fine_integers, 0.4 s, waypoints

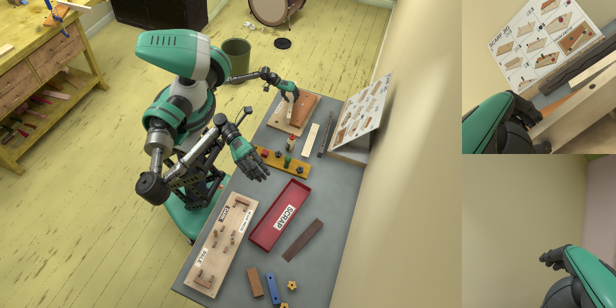R 479 -297 481, 81 -14 -57, 32 -71 63, 96, tips 15 -12 123, 21 106 124, 4 106 125, -13 107 122, -28 104 102. L 386 466 80, 34 7 -94, -93 -15 -35, 19, tips 15 -30 124, 21 -63 126, 4 -63 125, -12 -64 122, -28 -62 110. Base. Camera 627 -888 1375, -25 54 -81, 91 42 0
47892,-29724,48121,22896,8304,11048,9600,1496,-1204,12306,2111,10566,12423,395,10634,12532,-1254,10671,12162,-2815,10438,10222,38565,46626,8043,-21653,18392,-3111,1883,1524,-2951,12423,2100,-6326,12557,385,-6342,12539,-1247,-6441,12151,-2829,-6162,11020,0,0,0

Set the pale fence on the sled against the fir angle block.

47921,-29726,48098,22902,8305,11044,9600,1492,-1200,12307,2112,10562,12425,393,10631,12533,-1256,10666,12164,-2815,10434,10224,38526,46617,6941,-21673,18404,-3114,395,1600,-4929,11745,2056,-5303,12248,413,-5822,12341,-1285,-6169,12072,-2883,-6143,11024,5,-9,2
